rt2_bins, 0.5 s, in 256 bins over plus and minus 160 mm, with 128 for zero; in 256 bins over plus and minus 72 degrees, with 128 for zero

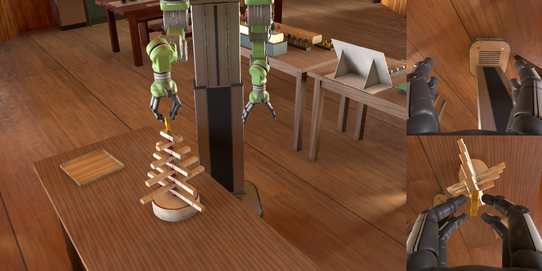R 660 -249 432, 0 0 -100, 31 -95 0, 23, tips 18 -19 147, 18 20 147, -18 19 147, -18 -19 146. L 252 173 186, 0 0 -100, 0 -100 0, 126, tips 18 74 147, 18 -74 147, -18 -74 147, -18 74 147. Base. Camera 2102 -140 1131, -88 2 -48, 5 100 -6

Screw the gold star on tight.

0 128 128 114 128 128 129 209 128 128 128 128 128 128 128 128 128 128 128 128 128 128 128 128 128 128 0 128 128 128 128 128 128 128 128 128 128 128 128 128 128 128
